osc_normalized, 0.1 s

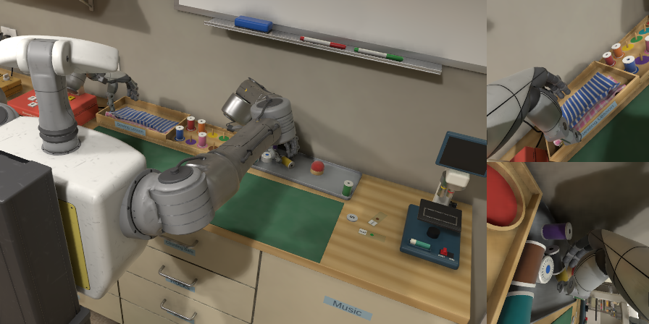R 756 -236 35, -30 -64 -71, 89 -45 3, 38, tips 14 24 134, 25 78 136, 7 77 135, -11 78 131. L 672 339 118, 13 -3 -99, -96 23 -14, 77, tips 11 -4 134, 25 -97 135, 6 -98 135, -12 -98 131. Base. Camera -465 -562 851, 77 30 -56, 40 -91 7

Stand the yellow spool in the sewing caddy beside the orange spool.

[-0.001, 0.000, -0.014, 0.000, 0.000, 0.000, 0.27, 0.000, 0.000, 0.000, 0.000, 0.000, 0.000, 0.000, 0.000, 0.000, 0.000, 0.000, 0.000, 0.000, 0.000, 0.000, 0.000, 0.000, 0.000, -0.48, 0.000, 0.000, 0.000, 0.000, 0.000, 0.000, 0.000, 0.000, 0.000, 0.000, 0.000, 0.000, 0.000, 0.000, 0.000]
